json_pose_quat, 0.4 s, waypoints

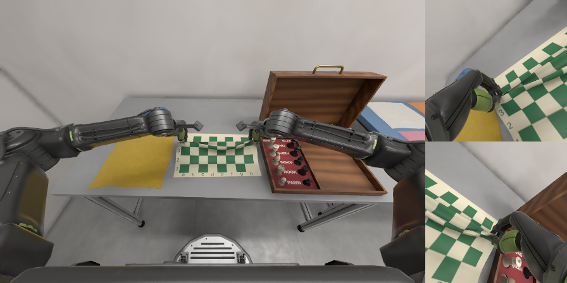R 499 -174 73, 1 0 -100, 100 -3 1, 0, tips 17 44 122, 23 58 125, 5 56 124, -10 43 56, -22 42 51. L 505 126 73, 1 0 -100, -100 3 -1, 0, tips 16 -45 122, 23 -54 124, 5 -52 123, -10 -43 56, -22 -41 51. Base. Head 0 49. Camera 101 0 530, 66 0 -75, 0 -100 0
{"right": {"position": [0.499, -0.174, 0.073], "rotation": [0.002, 0.717, 0.697, 0.003], "gripper": 0.000, "thumb": [0.017, 0.044, 0.122], "index": [0.023, 0.058, 0.125], "middle": [0.005, 0.056, 0.124], "ring": [-0.010, 0.043, 0.056], "little": [-0.022, 0.042, 0.051]}, "left": {"position": [0.505, 0.126, 0.073], "rotation": [0.004, -0.696, 0.718, -0.002], "gripper": 0.000, "thumb": [0.016, -0.045, 0.122], "index": [0.023, -0.054, 0.124], "middle": [0.005, -0.052, 0.123], "ring": [-0.010, -0.043, 0.056], "little": [-0.022, -0.041, 0.051]}, "base": [0.000, 0.000, 0.000], "head": [-0.001, 0.850]}

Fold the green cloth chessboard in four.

{"right": {"position": [0.500, -0.174, 0.083], "thumb": [0.018, 0.064, 0.112], "index": [0.021, 0.046, 0.120], "middle": [0.005, 0.046, 0.119]}, "left": {"position": [0.505, 0.127, 0.082], "rotation": [0.004, -0.696, 0.718, -0.001], "thumb": [0.018, -0.065, 0.112], "index": [0.021, -0.043, 0.120], "middle": [0.005, -0.044, 0.119], "ring": [-0.011, -0.042, 0.057]}}
